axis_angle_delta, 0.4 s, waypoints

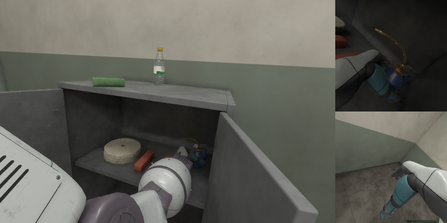R 772 19 1208, 0 0 -100, 100 0 0, 119, tips 21 -14 152, 30 130 154, 6 130 155. L 782 770 535, 86 27 -44, 31 -95 1, 93, tips 21 -1 153, 30 -115 155, 6 -116 154. Camera 409 96 986, 26 93 -26, 96 -25 7

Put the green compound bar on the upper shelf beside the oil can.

right position: 0.0 0.0 0.0
left position: -13.1 -4.3 7.3; rotation: -0.05 0.45 -0.89 8.9; gripper: 9.1; thumb: 0.0 -0.1 0.0; index: 0.0 0.0 0.0; middle: 0.0 0.1 0.0
